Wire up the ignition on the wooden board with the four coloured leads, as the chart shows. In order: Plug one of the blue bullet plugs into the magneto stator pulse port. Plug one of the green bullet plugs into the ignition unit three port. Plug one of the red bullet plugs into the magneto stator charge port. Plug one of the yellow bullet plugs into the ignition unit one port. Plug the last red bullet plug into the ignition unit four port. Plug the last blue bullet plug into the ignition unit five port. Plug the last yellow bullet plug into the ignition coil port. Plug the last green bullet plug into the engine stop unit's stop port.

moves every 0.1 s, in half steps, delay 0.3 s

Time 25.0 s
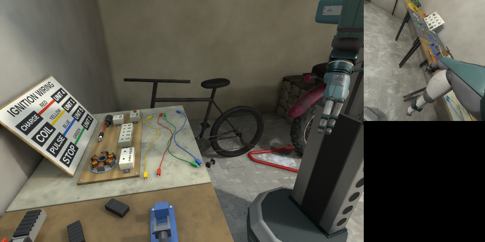C528 R603581385500600500437500422096t515488623i521606624m504606625e592451377

hold
R500502500
R500508500e500508500
R500516500e500516500
R500524500e500524500
R500532500e500532500
R500540500e500540500
R500546500e498548500
R500550500e498552498
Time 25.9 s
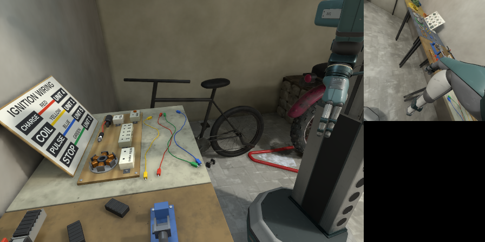C528 R603585385500600500437500422096t515488623i521606624m504606625e592456376

R500546500e498546500
R500542500e500542500
R500540502e500540500
R500540502e500542500
R500542500e500542500
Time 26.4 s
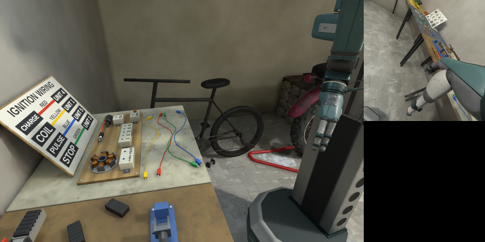C528 R603598385500600500437500422096t515488623i521606624m504606625e591469376

R500544500e500542500
R500544500e500544500
R500540500e500540500
R500538500e500538500
R500538500e500538500
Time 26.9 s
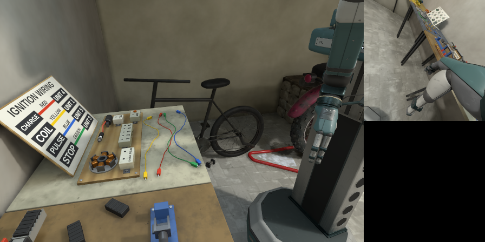C528 R603609385500600500437500422096t515488623i521606624m504606625e591481376

R500538500e500538500
R500538500e500538500
R500538500e500538500
R500538500e500538500
R500538500e500538500
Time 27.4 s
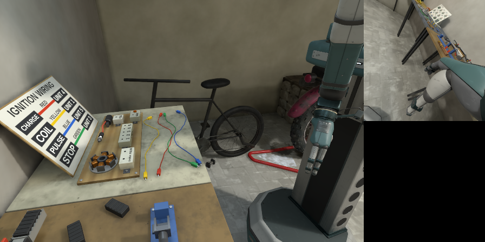C528 R603620385500600500437500422096t515488623i521606624m504606625e591491376

R500536500e500536502
R500540502e500540502
R500544502e500546500
R500544500e500546500
R500542500e500540500
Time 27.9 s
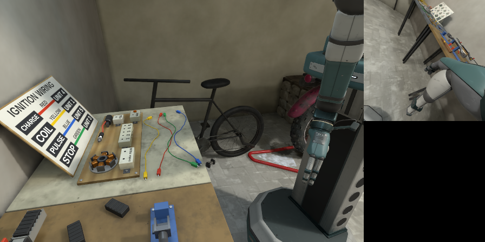C528 R603630385500600500437500422096t515488623i521606624m504606625e591502376

R500542500e500542500
R500538500e500538500
R500538500e500536500
R500540500e500540500
R500542500e500542500
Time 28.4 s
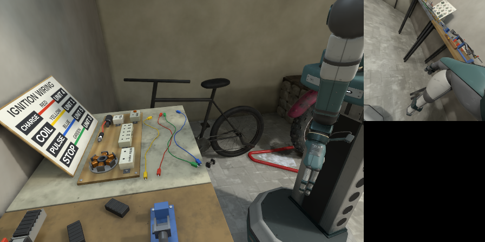C528 R603642385500600500437500422096t515488623i521606624m504606625e591513376

R500538500e500538502
R500532500e502532504
R500526500e502524504
R500518500
R500510500
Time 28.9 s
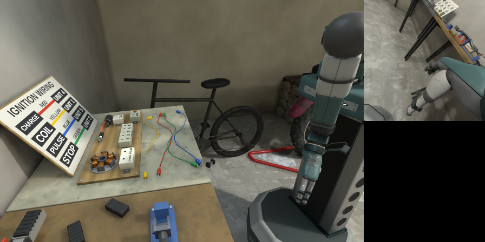C528 R603653385500600500437500422096t515488623i521606624m504606625e592523377

hold
hold
hold
B505500500
B518500500
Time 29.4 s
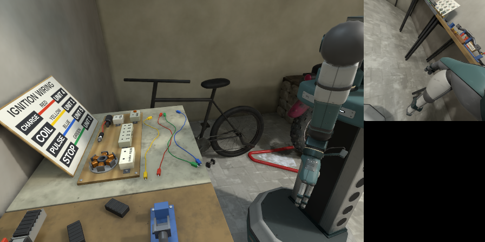C528 R603656385500600500437500422096t515488623i521606624m504606625e592526377

B534500500
B545500500
B548500500
B544500500
B533500500
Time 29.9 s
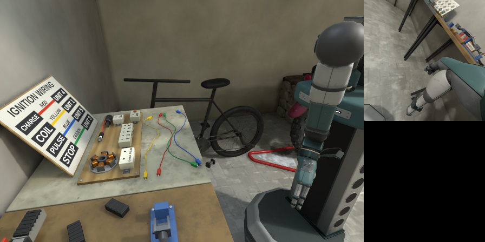C528 R594656382500600500437500422096t515488623i521606624m504606625e580526373

B516500500
R502498502
hold
hold
hold
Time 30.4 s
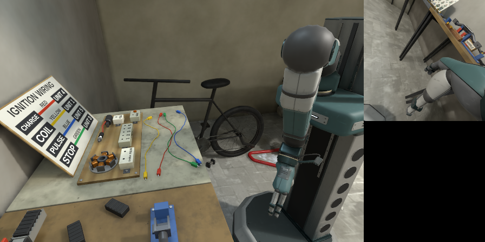C528 R577656377501600500437500422096t515488623i521606624m504606625e566526369

hold
hold
hold
Ri498500500m500487500
Ri496500500m500461491
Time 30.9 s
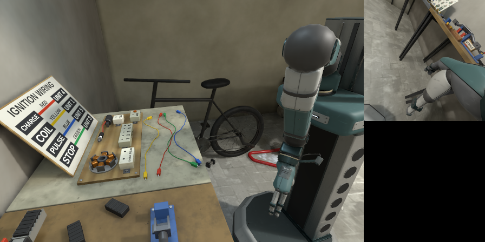C528 R578656377500600500437500422096t515488623i521606624m504606625e566526369

Ri495500500m501444468
Rm502454454
Ri498500500m502477460
hold
hold
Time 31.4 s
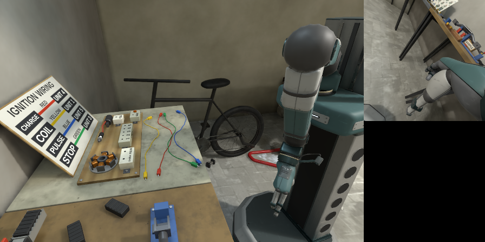C528 R578656377500600500437500422078t515488623i517605624m505556605e566526369

Rm500500498
R496498500500502500500t500509501i500491501
R488494499498506498500t500511501i500489501
R476488498496512498500t500513501i500487500
R457480496494520497500t500511496i499487490
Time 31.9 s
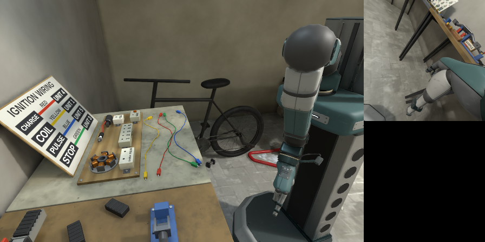C528 R578656377500600500437500422071t515488623i516605624m506543575e566525369

R442472497491528495500t500512490i500486484
R430464501491532495500t501513483i501489484
R426460505489534495500t500510486i501490492
R425458509490536497500t500511491i501490497
R423458513490534497500t501510497i501494500
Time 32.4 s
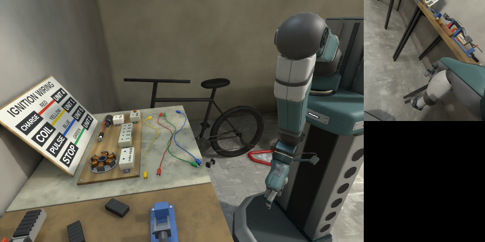C528 R567651376503600494424498435038t516509618i516580613m506544574e561515379

R423456519490534497500t501505499i501495500
R424452525488536497500
R424450529488534497500
R425450535488534499500t500501500
R427448541488534499500t500501500
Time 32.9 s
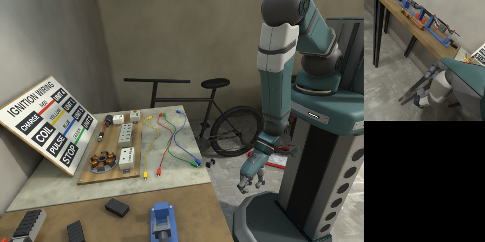C528 R547639379503598483407497463018t517523607i517569608m506544574e558500395

R430446547488534499500t500502500
R434444550488534499500t500501499i500497499m500500499
R437442554488534499500t500501500i500500499m500500499
R439440560488534499500t500501500i500501500m500500501
R442440566488534501500m500500501
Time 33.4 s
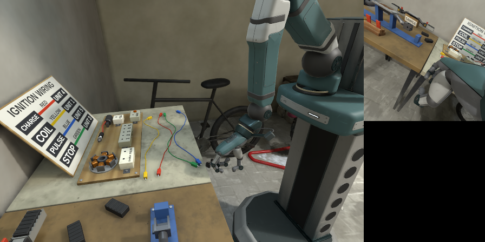C528 R528625388497596471400496495016t517524607i517568608m506544574e562487411

R446438569488534501500
R450438571488534501500
R455436575488534503500
R461438574488532503500
R468444569488530503500
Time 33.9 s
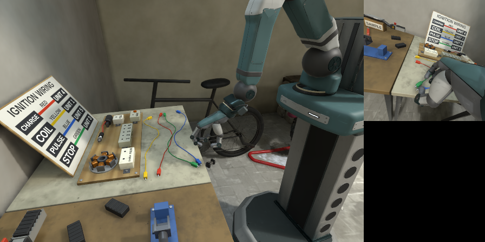C528 R512608404487592462404498527015t517526606i517568608m506544575e572476425

R476454561490524503500
R484468544494516503500
R490480527498510500500
hold
hold
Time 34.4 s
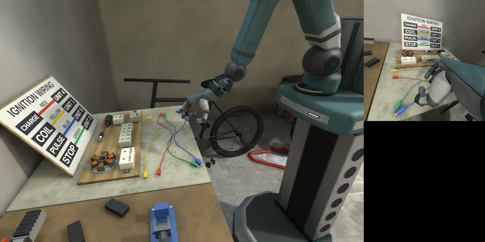C528 R503593420474587458414500551015t517526606i517568608m506544575e582470432

hold
hold
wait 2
R500506498504496500500t500502499i500498499
R501514494508490499500t501507498i501493498m500500498
R501524490516482499500t500503499i500497499m500500499
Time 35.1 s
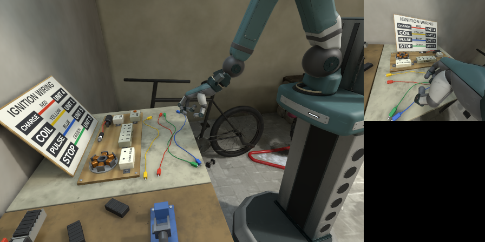C528 R502592423473587458416500554015t517526606i517568608m506544575e583470433

R501532486522474496500t501507498i501493498m500500497
R501536484524472496500t500499501i500499501m500500501
R502536482524470496500t501503500i501495499m500500499
R504536484524470496500t500497502i499503502m500500502
R502536484524470496500
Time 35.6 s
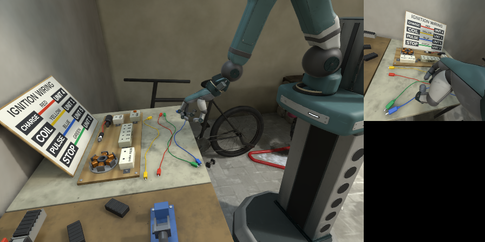C528 R503599420482593468407495537005t518532605i518562606m506543572e577473431

R502538482524468498500i499504501
R502538482524468498500
R502536482522470498500t500499500
R502536484522470498500
R502536484522468498500
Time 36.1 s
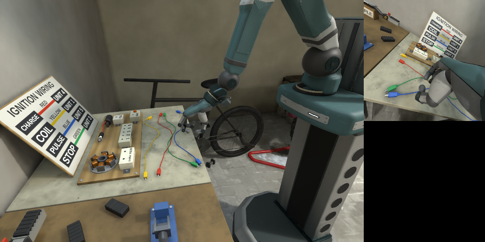C528 R504609417492599486401493507010t518530607i518565608m506543574e569478429

R502536482522468498500
R502536482522468498500
R502534484520470498500
R503526488514478499500
R503516492510486499500
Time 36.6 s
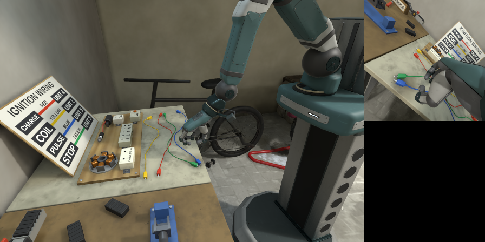C528 R505619413495600505403497477010t518529606i518565608m506543574e562484425

R502508496504492500500
hold
R500500498500500500500
hold
hold
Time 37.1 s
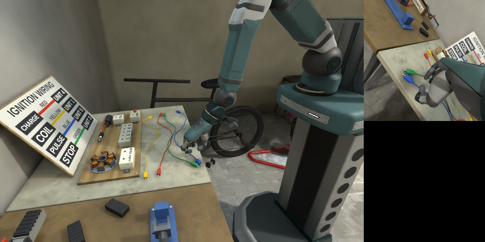C528 R505623411495599513406500465010t518529606i518565608m506543574e559487423

hold
R502494500502500496500t499489501i499512500
R506488497501498492500t497484508i497521512
R512482495503498486500t497480514i498520515
R518478494504498480500t497486512
R514480495502498482500t499492507i500504504
R510486497503500488500t499498502
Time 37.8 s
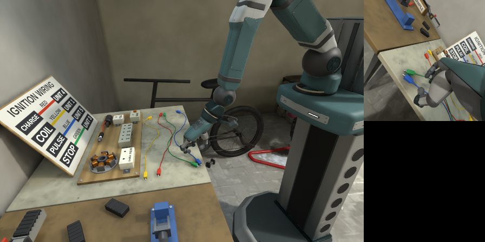C528 R506622411499599514407504464030t516517612i515581616m506543574e562484423

R504492498501500494500t500499501
hold
hold
Rt501499500
hold
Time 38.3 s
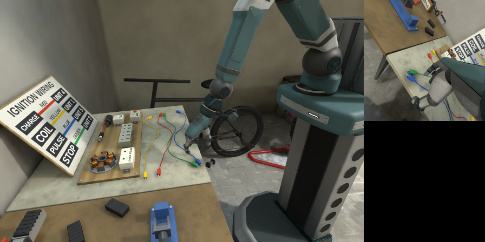C528 R509618410510598516408515463045t514506622i515588623m506543574e565481423

hold
R508510497500498500500
R516518495
R518524494500498500500
R516526495500498500500
R510526497
R506524497
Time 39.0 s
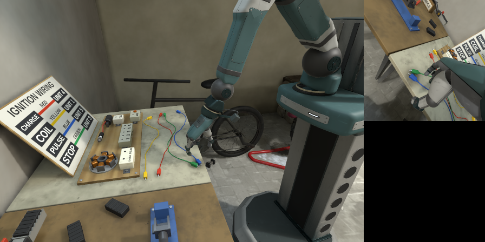C528 R511620409510598516409515462046t515505622i515588623m506543574e564483422

R505518493500498500500
R505510487500496500500
R502504480500494500500
R498502476500494500500
R488502479500496500500
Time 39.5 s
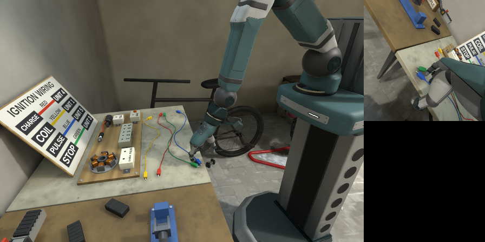C528 R513626408510598516409515461046t515505622i515588623m506543574e560486420

R480498484t500502498i500496494
R483490490t501509491i502489485
R491482495t501512485i501489486
R496480504498500504500t501510487i501491491
R495482513497502510500t501508493i501491498
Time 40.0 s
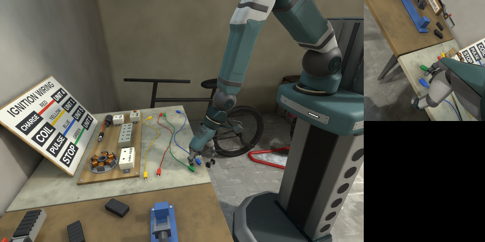C528 R511626403509598517411515458042t515507621i515584619m506543574e560487418

R490492519495506514500t501509498i501495500
R486500523496506516500t501510500i501495500
R486504521497506514500t500505500i500499500
R492504517497504512500t499499499i500495498m500500499
R495502511t500499500i500496500m499500500
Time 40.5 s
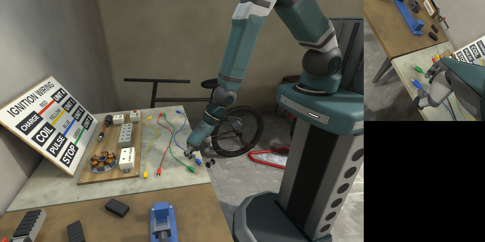C528 R508623406502599514409507460019t517523607i517570608m506543574e561485420

Rt500501500i500497500m500500501
Rt501503500m500500501
Rt501505498i501494498m500500499
Rt500502500i500499500m500501500
Rt500504499i500496499m500500499
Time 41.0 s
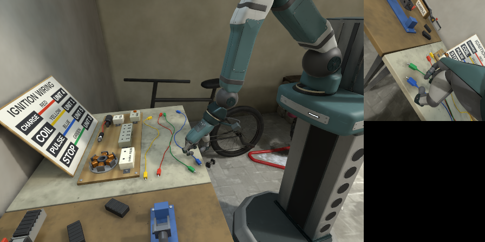C528 R506623408495599513407500462013t517527607i517565608m506543574e560486421

R500502498t500499501i500503501m500500501
R503510492
R505520487500496500500
R505528487
R505532489500498500500
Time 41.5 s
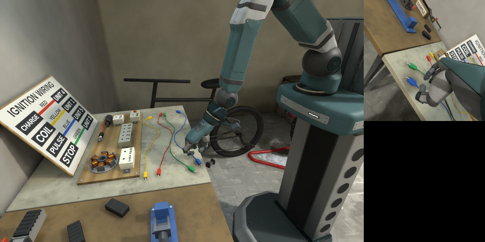C528 R506624408495599513407500462008t517530606i518563607m506543574e559487421

R503526494
R502520498t500504500i500496500
R500512498t500505498i500496498m500500499
R500506500t500504500i500496500m500501500
R500502500498502500500t501504498i501495498m500500499
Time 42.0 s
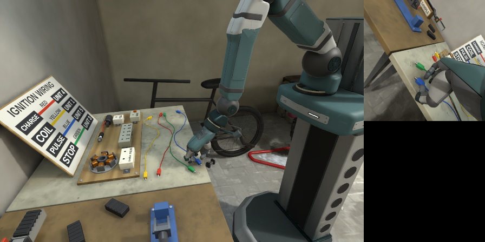C528 R507630406495599513408500460010t517529607i518565608m506543574e555492419

R500500500496506500500t500500501i500499501m500500501
R500500500490514499500t500501499i500497499m500500499
R500502502486520497500t500505497i501494497m500500497
R500502502482526496500t501506497
R500500502480530496500i501494498m500500497
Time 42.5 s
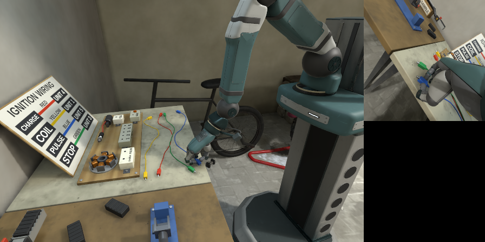C528 R507632405495599510407499463003t518534606i518560607m506543574e554493419

R502500502478530496500t500503499i500496499m500500497
R502502502478532498500t500501500i500497500m500500497
R502504502476532498500i500498499m500500497
R500502502476530498500t500500501i500499500m500500497
R500502502476530500500m500500499
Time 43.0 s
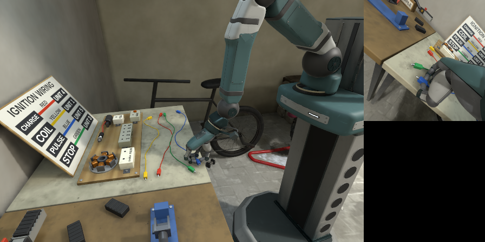C528 R507632405499600492401498489002t518535605i518559607m506544569e553494420

R500502504476530502500t500499500i500499500m500500502
R502502502474530504500m500500503
R502502502474528506500m500500503
R502502502473528509500i500500499m500500503
R502502502473526509500t500500501i500501500
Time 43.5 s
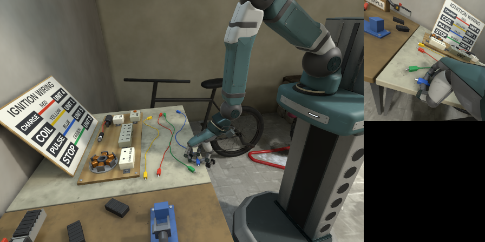C528 R507632405493595471402498518003t518533606i518559608m506543568e551496420

R502502500476522506500m500500502
R500502500480518506500
R500502500484512505500i500499500m500500501
R500500500490508503500t500502499i500498500
Rt500507496i501493497m500500499
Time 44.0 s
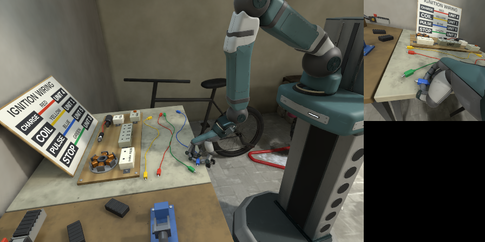C528 R507632404478585453408499540004t518533607i518560607m506543571e547501420

Rt501512494i502489494m500500497
Rt502513493i503488493
Rt502514493i503487493m500500497
Rt501514493m500500497
Ri498487492m500500497
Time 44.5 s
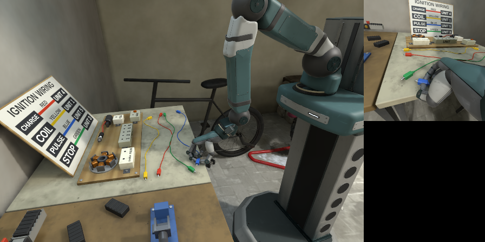C528 R507632404474582449411500545002t518534606i518559607m506543570e547503420

Rt503515491m500500497
Rt504516491i497486492m500500497
Rm500501498
hold
Rt501517490i503485491m500501499
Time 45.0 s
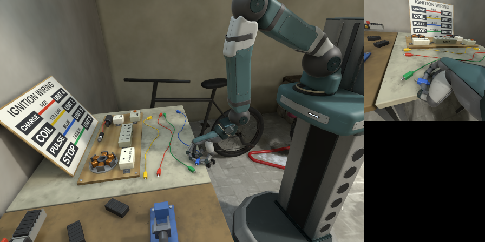C528 R507632404474582449411500545001t518535607i518558608m506543565e547502420

Rt501517489i503485490m500501499
Ri503484490
Rt501518489
hold
Ri502483489
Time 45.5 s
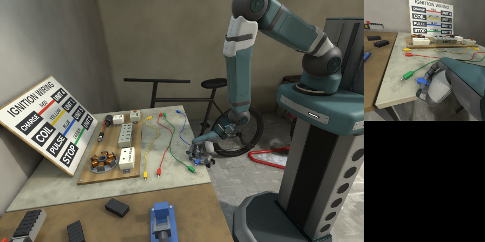C528 R507632404474582449411500545002t519535607i519558608m506545563e547502420

hold
hold
hold
hold
hold
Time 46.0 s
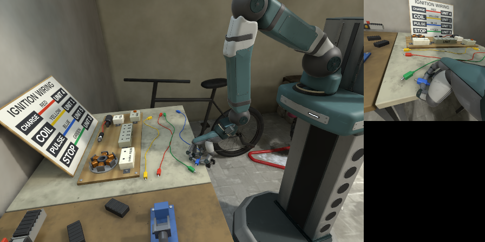C528 R507632404474582449411500545002t518535607i519558608m506545563e547502420

hold
R500494500504498500500
R500484500508492497500
R500468500516486495500
R498458500521480492500
R496454500525476490500
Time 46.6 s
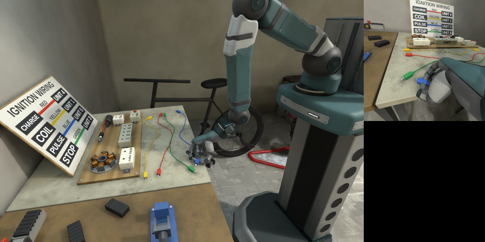C528 R507630404476584451410499543002t518535607i519558608m506545563e548500420

R490456499525474492500
R482464500526474496500
R474474502526472500500
R470480503526472502500
R468480503524474502500
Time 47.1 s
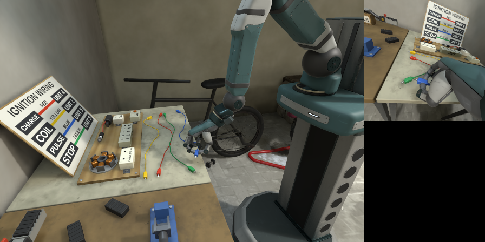C528 R506620405491594468403498522002t518535607i519558608m506545563e559486422

R468480503524474502500
R468480503524472502500
R470482503524472502500
R470482501524472502500
R468480501524472502500
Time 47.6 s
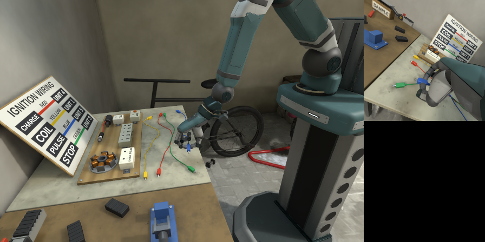C528 R498615406495599489400494495002t518535607i519558608m506545563e563483423

R468480503524472502500
R466482503522472502500
R462486504522472504500
R456490504523472510500
R448492505521474512500
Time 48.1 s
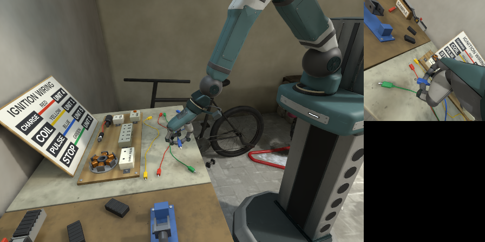C528 R489610408494599510405497468002t518535607i519558608m506545563e563483424

R442496505520476516500
R438498508522476518500
R438500508522476520500
R436498506522478522500
R436500506522478520500
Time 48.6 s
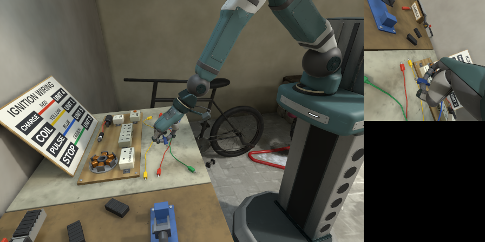C528 R474608410478594527416496445002t518535607i519558608m506545563e559487423

R436500508524480520500
R436500508524480520500
R436500506524480522500
R436502506524482522500
R438504506524484522500
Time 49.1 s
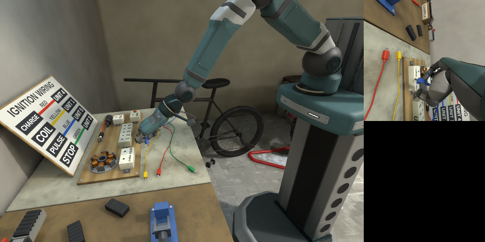C528 R456607412455580539430495429002t518535607i519558608m506545563e551495423

R444512507520486524500
R452520506517490527500
R464520503510494523500
R478516502503498516500
R492508501501500508500
